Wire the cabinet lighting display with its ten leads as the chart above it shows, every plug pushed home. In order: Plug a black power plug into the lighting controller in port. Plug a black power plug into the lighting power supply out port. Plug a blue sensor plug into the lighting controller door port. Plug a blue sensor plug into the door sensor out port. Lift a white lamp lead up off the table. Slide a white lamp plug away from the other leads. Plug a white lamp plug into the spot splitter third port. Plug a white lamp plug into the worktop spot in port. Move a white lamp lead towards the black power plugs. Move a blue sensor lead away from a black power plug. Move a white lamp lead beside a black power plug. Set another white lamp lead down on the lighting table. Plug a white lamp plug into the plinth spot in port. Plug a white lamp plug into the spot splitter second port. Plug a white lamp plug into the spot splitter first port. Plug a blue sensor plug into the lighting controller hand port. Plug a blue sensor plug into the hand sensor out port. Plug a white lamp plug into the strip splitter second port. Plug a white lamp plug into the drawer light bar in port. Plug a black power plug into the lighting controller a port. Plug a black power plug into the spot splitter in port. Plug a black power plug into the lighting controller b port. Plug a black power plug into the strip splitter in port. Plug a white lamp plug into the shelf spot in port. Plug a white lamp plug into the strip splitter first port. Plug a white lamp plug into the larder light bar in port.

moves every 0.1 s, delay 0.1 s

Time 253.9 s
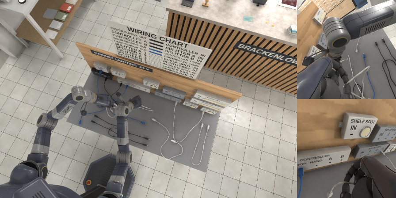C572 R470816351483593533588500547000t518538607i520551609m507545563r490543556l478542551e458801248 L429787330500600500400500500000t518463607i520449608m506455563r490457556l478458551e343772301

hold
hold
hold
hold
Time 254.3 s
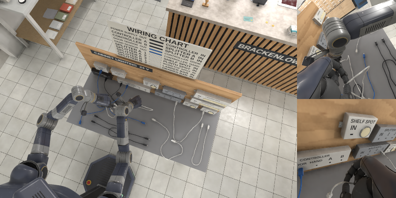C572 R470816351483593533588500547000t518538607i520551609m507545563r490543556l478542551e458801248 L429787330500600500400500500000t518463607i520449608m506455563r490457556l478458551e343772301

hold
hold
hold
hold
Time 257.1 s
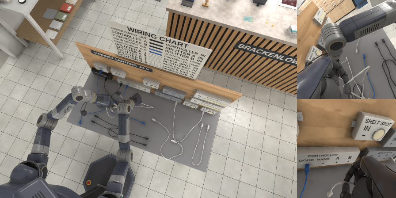C572 R469821357480595524577500564000t518538607i520551609m507545563r490543556l478542551e460797252 L429787330500600500400500500000t518463607i520449608m506455563r490457556l478458551e343772301

R504522506498481497500 L501478504501500500500
R507522502498481496500 L501470508504500500500
R509522499498482496500 L501467512507500500500
R511522496498484496500 L501468516509500500500
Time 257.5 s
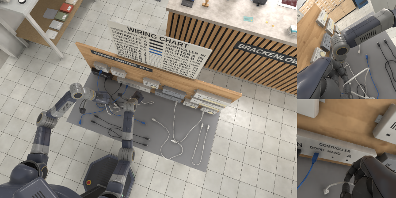C572 R471831359480597514556500583000t518538607i520551609m507545563r490543556l478542551e463796252 L429777333500600504400500500000t518463607i520449608m506455563r490457556l478458551e346765303

R512522495499487497500 L501470520509500500500
R514523494500493498500 L501471523509500500500e507473504
R515523493500498500500 L501472524509500500500
R516521493 L501470521509500500500
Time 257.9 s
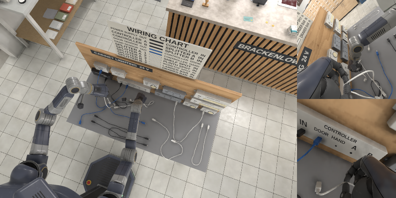C572 R477841357482598509542500591000t518538607i520551609m507545563r490543556l478542551e466797250 L430764343500599517400500500000t518463607i520449608m506455563r490457556l478458551e349753305

R516518493 L501467517508500500500
R514514493 L500465511509500500500
R510510494 L500464507509499500500
R504505496 L499463504507499500500
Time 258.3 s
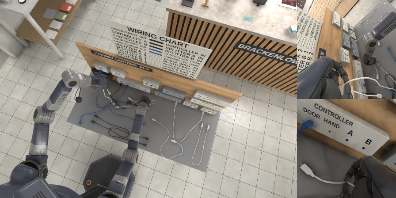C572 R484849355481598509542500591000t518538607i520551609m507545563r490543556l478542551e468798249 L430749351500596529400500500000t518463607i520449608m506455563r490457556l478458551e352743305

R501500498 L499463501504500500500
L499469500
L500477500501500500500e508479496
L500487499
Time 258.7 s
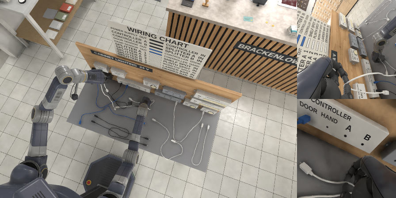C572 R484850354481598509542500591000t518538607i520551609m507545563r490543556l478542551e468798249 L430735353500594534400500500000t518463607i520449608m506455563r490457556l478458551e356733303

hold
hold
hold
hold
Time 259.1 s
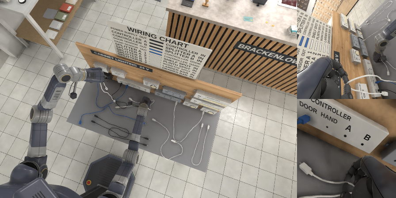C572 R484850355481598509542500591000t518538607i520551609m507545563r490543556l478542551e468798249 L430733353500594534400500500000t518463607i520449608m506455563r490457556l478458551e356732303

hold
L499500498
hold
hold
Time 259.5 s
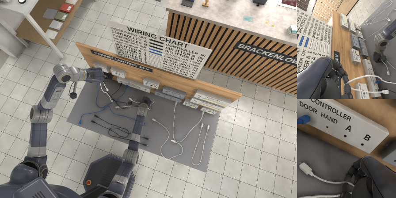C572 R484850355481598509542500591000t518538607i520551609m507545563r490543556l478542551e468798249 L430733353500594534400500500000t518463607i520449608m506455563r490457556l478458551e356732303

hold
hold
hold
hold
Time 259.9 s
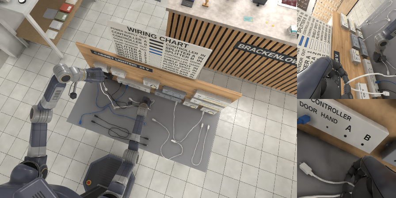C572 R484850355481598509542500591000t518538607i520551609m507545563r490543556l478542551e468798249 L430733353500594534400500500000t518463607i520449608m506455563r490457556l478458551e356732303

hold
hold
hold
hold
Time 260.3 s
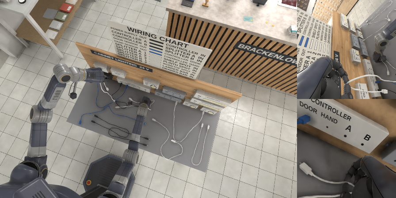C572 R484850355481598509542500591000t518538607i520551609m507545563r490543556l478542551e468798249 L430733353500594534400500500000t518463607i520449608m506455563r490457556l478458551e356732303

hold
hold
hold
hold
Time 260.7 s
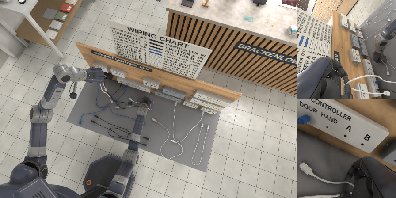C572 R484850355481598509542500591000t518538607i520551609m507545563r490543556l478542551e468798249 L430733353500594534400500500000t518463607i520449608m506455563r490457556l478458551e356732303

hold
hold
hold
hold
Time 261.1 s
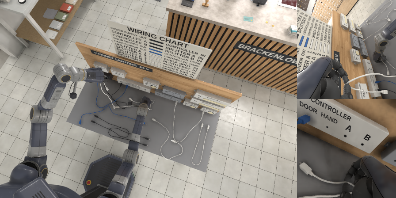C572 R484850355481598509542500591000t518538607i520551609m507545563r490543556l478542551e468798249 L430733353500594534400500500000t518463607i520449608m506455563r490457556l478458551e356732303

hold
hold
hold
hold
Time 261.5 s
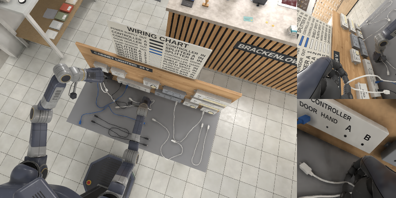C572 R484850355481598509542500591000t518538607i520551609m507545563r490543556l478542551e468798249 L430733353500594534400500500000t518463607i520449608m506455563r490457556l478458551e356732303

hold
hold
hold
hold
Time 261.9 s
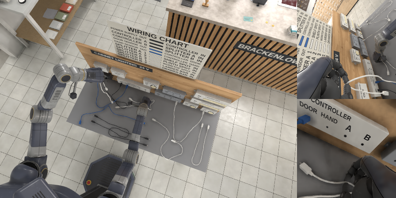C572 R484850355481598509542500591000t518538607i520551609m507545563r490543556l478542551e468798249 L430733353500594534400500500000t518463607i520449608m506455563r490457556l478458551e356732303

hold
hold
hold
hold
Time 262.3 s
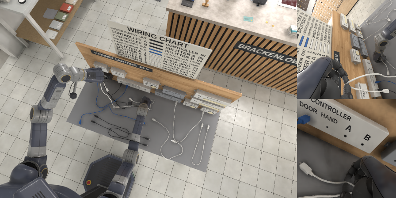C572 R484850355481598509542500591000t518538607i520551609m507545563r490543556l478542551e468798249 L430733353500594534400500500000t518463607i520449608m506455563r490457556l478458551e356732303

hold
hold
hold
hold
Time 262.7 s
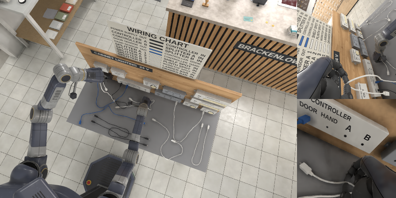C572 R484850355481598509542500591000t518538607i520551609m507545563r490543556l478542551e468798249 L430733353500594534400500500000t518463607i520449608m506455563r490457556l478458551e356732303

hold
hold
hold
hold
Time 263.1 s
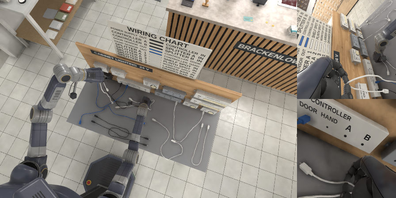C572 R484850355481598509542500591000t518538607i520551609m507545563r490543556l478542551e468798249 L430733353500594534400500500000t518463607i520449608m506455563r490457556l478458551e356732303

hold
hold
hold
hold
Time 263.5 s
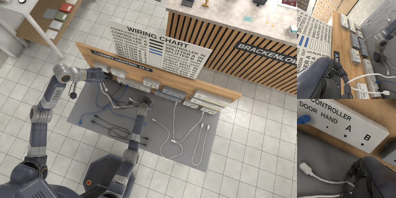C572 R484850355481598509542500591000t518538607i520551609m507545563r490543556l478542551e468798249 L430733353500594534400500500000t518463607i520449608m506455563r490457556l478458551e356732303

hold
hold
hold
hold
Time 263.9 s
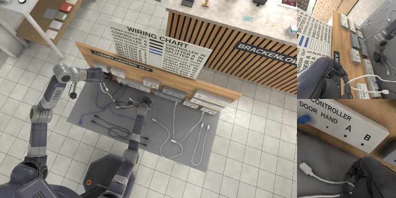C572 R484850355481598509542500591000t518538607i520551609m507545563r490543556l478542551e468798249 L430733353500594534400500500000t518463607i520449608m506455563r490457556l478458551e356732303

hold
hold
hold
hold
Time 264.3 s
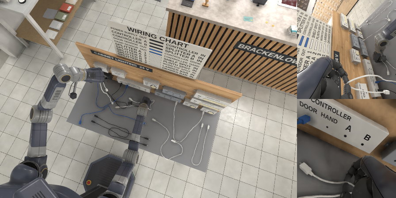C572 R484850355481598509542500591000t518538607i520551609m507545563r490543556l478542551e468798249 L430733353500594534400500500000t518463607i520449608m506455563r490457556l478458551e356732303

hold
hold
hold
hold
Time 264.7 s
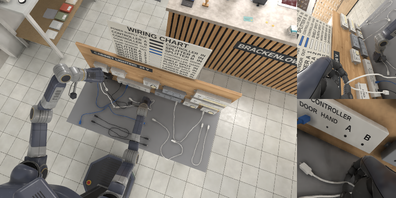C572 R484850355481598509542500591000t518538607i520551609m507545563r490543556l478542551e468798249 L430733353500594534400500500000t518463607i520449608m506455563r490457556l478458551e356732303

hold
hold
hold
hold
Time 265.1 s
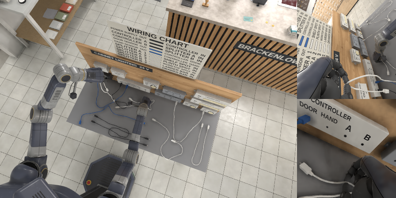C572 R484850355481598509542500591000t518538607i520551609m507545563r490543556l478542551e468798249 L430733353500594534400500500000t518463607i520449608m506455563r490457556l478458551e356732303

hold
hold
hold
hold
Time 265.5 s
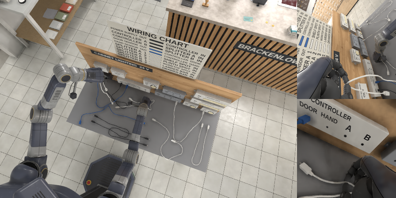C572 R484850355481598509542500591000t518538607i520551609m507545563r490543556l478542551e468798249 L430733353500594534400500500000t518463607i520449608m506455563r490457556l478458551e356732303

hold
Rt500506497i501493496 L491499492
Rt500502498i500499497m500499503r500499502l500499501 L481499484499500500500
Rt499496499i498507498m500499506r500498507l501498505 L473500477
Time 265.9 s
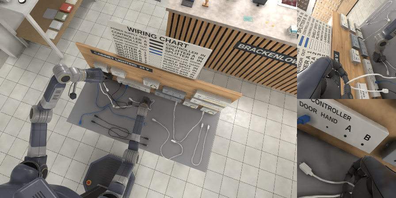C572 R485850355481598509542500591000t518538607i520551609m507545563r490543556l478542551e468798249 L427733351500594534400500500000t518463607i520449608m506455563r490457556l478458551e352734304

R499497498t499492501i497513499m500499510l501498506 L468502473499501500500
R499486499t500490502i498513500m500500509r500499504 L467508472
R499474498t500494501i499508501m500500505r500500502 L470516473499500500500e467521498
R502462494r500500502l500500502 L478527478498500500500
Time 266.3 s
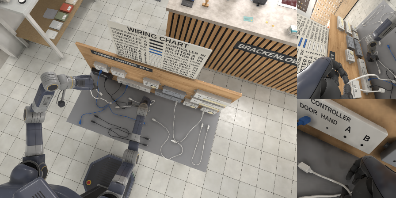C572 R484846355481598509542500591009t518530607i518564607m507543573r490541562l479540557e468798249 L414736340500594534400500500000t518463607i520449608m506455563r490457556l478458551e337742304

R507457489501501502500t500500499 L488536483
R514456482501501503500i500499500r500500502l500500502 L501539486
R519460476501501504500 L512539487498501501500
R524465471502501505500r500499501 L520537486
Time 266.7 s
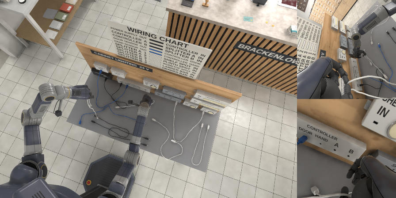C572 R488828349479597511543500590010t518529606i518565608m507544574r490541565l478540559e471800245 L410752333500595532400500500000t518463607i520449608m506455563r490457556l478458551e332756303

R528470467502502505500r500499501l501499501 L525535485
R531477464502502505500 L526533484499500500500e509518499
R533482464502501505500 L527531483e510516499
R535487463502501505500 L527530483e513516499
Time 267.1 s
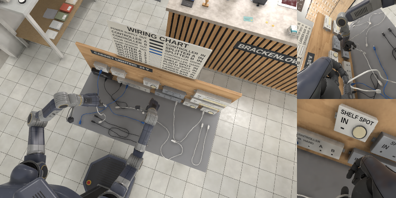C572 R500816335472595515546499589010t518529606i518564608m507543574r490540566l479539560e476803239 L421767327500595530400500501000t518463607i520449608m506455563r490457556l478458551e336764302

R536490463502501505500 L527531484499500499500e514518498
R536493463502502505500 L528531484499501499500e515516498
R536494463502502504500 L528530484
R535495463502501504500 L527530484499500500500
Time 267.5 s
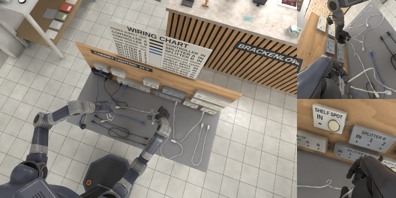C572 R516812319466592519548499587010t518529606i518564608m507543574r490540566l479539560e481805233 L434781320501596529400500502000t518463607i520449608m506455563r490457556l478458551e343771301

R535496463502501505500 L527531485499500500500
R536496463502502505500 L527531486
R536496463502502504500 L527531486
R535497463502501504500 L527531486499500499500
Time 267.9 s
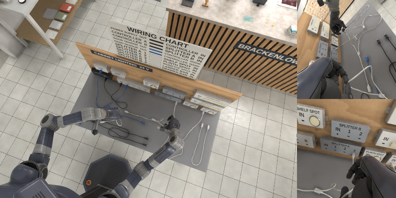C572 R532811303460589523551500586010t518529606i518564608m507543574r490540566l479539560e487805228 L446795314500596528400500502000t518463607i520449608m506455563r490457556l478458551e351778299

R535497464502501504500 L527531487
R532497467502502504500 L527531488499501500500e519508495
R526497471502502503500 L527531488
R515498482 L526532488
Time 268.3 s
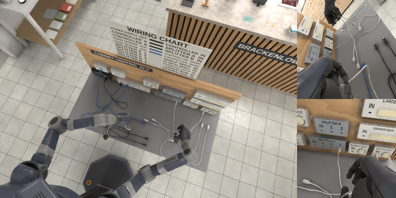C572 R547810288456585528553500585010t518529606i518564608m507543574r490540566l479539560e495801223 L459809308500596526400499503000t518463607i520449608m506455563r490457556l478458551e360782297

L526532488500500499500
L526531489499500499500
R498499500500500500500 L527531489
R498499500 L527531489
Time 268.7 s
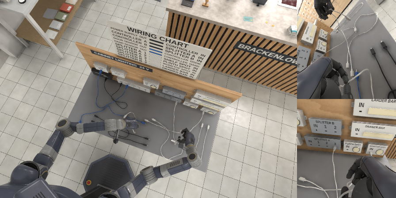C572 R549809286455585528553500585010t518529606i518564608m507543574r490540566l479539560e496801223 L471824304500597525400499503000t518463607i520449608m506455563r490457556l478458551e370786292

L528531488499501499500e525503489
L528531489e527501488
L528529490
L526527490
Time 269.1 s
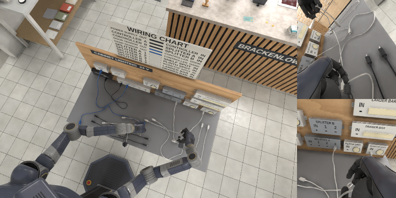C572 R549809286455585528553500585010t518529606i518564608m507543574r490540566l479539560e496801223 L484838299500597524400499504000t518463607i520449608m506455563r490457556l478458551e382787286

L523523491
L518517493
L513511495
L506505497
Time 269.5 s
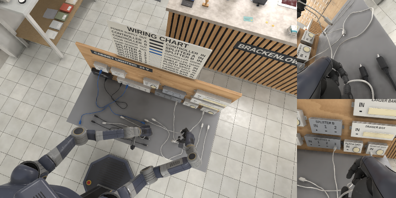C572 R549809286455585528553500585010t518529606i518564608m507543574r490540566l479539560e496801223 L494848295500597524400499504000t518463607i520449608m506455563r490457556l478458551e391787280

hold
hold
hold
hold
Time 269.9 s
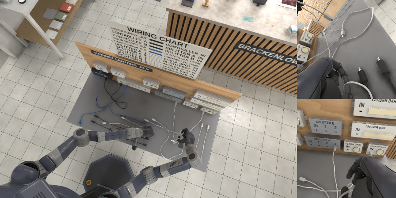C572 R549809286455585528553500585010t518529606i518564608m507543574r490540566l479539560e496801223 L495849295501597524400500503000t518463607i520449608m506455563r490457556l478458551e391787280

hold
L499498500
hold
hold
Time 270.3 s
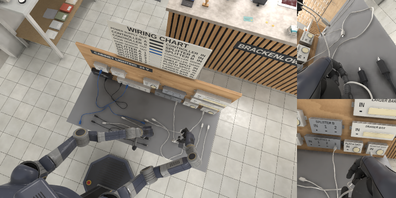C572 R549809286455585528553500585010t518529606i518564608m507543574r490540566l479539560e496801223 L495849295501597524400500503000t518463607i520449608m506455563r490457556l478458551e392787280

L498499499
hold
hold
hold
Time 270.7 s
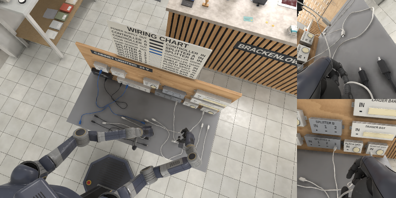C572 R549809286455585528553500585010t518529606i518564608m507543574r490540566l479539560e496801223 L495849295501597524400500503000t518463607i520449608m506455563r490457556l478458551e391787280

hold
hold
hold
hold
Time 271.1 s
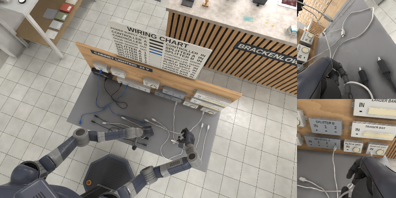C572 R549809286455585528553500585010t518529606i518564608m507543574r490540566l479539560e496801223 L495849295501597524400500503000t518463607i520449608m506455563r490457556l478458551e391787280

hold
hold
hold
hold
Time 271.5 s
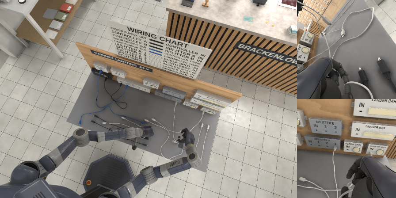C572 R549809286455585528553500585010t518529606i518564608m507543574r490540566l479539560e496801223 L495849295501597524400500503000t518463607i520449608m506455563r490457556l478458551e391787280

hold
hold
hold
hold
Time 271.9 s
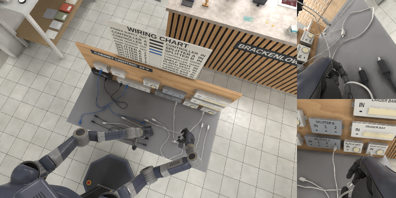C572 R549809286455585528553500585010t518529606i518564608m507543574r490540566l479539560e496801223 L495849295501597524400500503000t518463607i520449608m506455563r490457556l478458551e391787280

hold
hold
hold
hold
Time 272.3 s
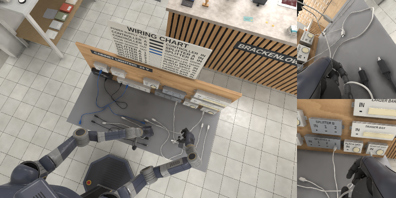C572 R549809286455585528553500585010t518529606i518564608m507543574r490540566l479539560e496801223 L495849295501597524400500503000t518463607i520449608m506455563r490457556l478458551e391787280

hold
hold
hold
hold
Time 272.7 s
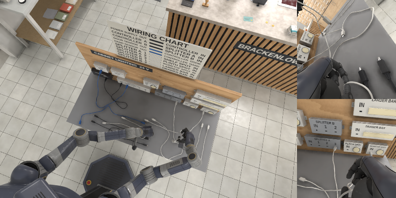C572 R549809286455585528553500585010t518529606i518564608m507543574r490540566l479539560e496801223 L495849295501597524400500503000t518463607i520449608m506455563r490457556l478458551e391787280

hold
hold
hold
hold
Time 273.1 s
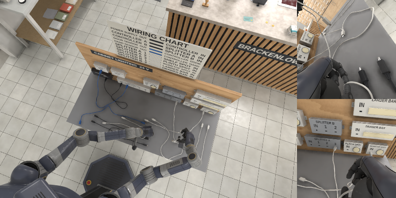C572 R549809286455585528553500585010t518529606i518564608m507543574r490540566l479539560e496801223 L495849295501597524400500503000t518463607i520449608m506455563r490457556l478458551e391787280

hold
hold
hold
hold
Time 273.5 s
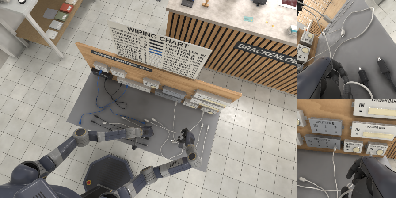C572 R549809286455585528553500585010t518529606i518564608m507543574r490540566l479539560e496801223 L495849295501597524400500503000t518463607i520449608m506455563r490457556l478458551e391787280

hold
hold
hold
hold
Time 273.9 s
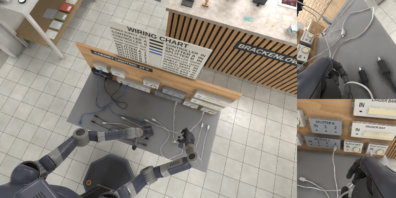C572 R549809286455585528553500585010t518529606i518564608m507543574r490540566l479539560e496801223 L495849295501597524400500503000t518463607i520449608m506455563r490457556l478458551e391787280

hold
L498497499
L498495499t500495497i500504497m500500501r500500501l500501501
L499495499t500502499i499495499m500501505r500503503
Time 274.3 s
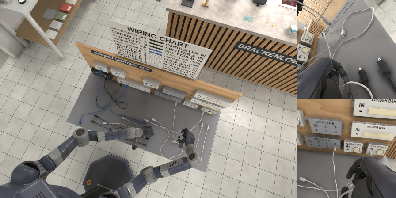C572 R549809286455585528553500585010t518529606i518564608m507543574r490540566l479539560e496801223 L495848295501597524400500504000t518463607i520449608m506455563r490457556l478458551e391787280

Lt499516500i497480500m500500508r500502508l501503506
L498499499t497519502i496474500m500499508r500502509l501502505
Lt497517502m500500506
Lt498509500i498490499m500501504r500500502l500500502
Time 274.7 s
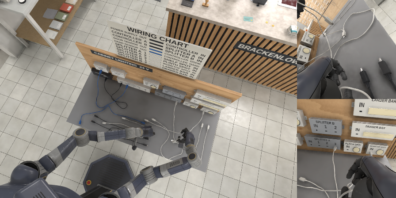C572 R549809286455585528553500585010t518529606i518564608m507543574r490540566l479539560e496801223 L495847295501597524400500504021t516478607i517428608m506455571r490460564l479461556e391787280

Lr500500501l500500502
hold
L499498500t501500499l500500502
L498492500t501500500
